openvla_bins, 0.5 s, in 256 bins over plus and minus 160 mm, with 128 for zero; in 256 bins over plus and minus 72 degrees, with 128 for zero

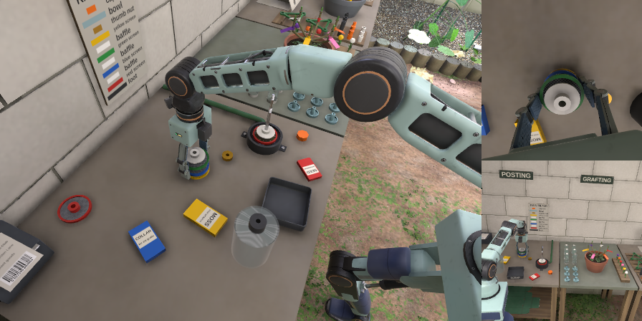R -130 5 800, -6 63 77, 50 -65 57, 76. Base. Camera 666, 8 -62 -78

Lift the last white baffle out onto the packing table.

128 127 127 128 128 128 171 128 128 128
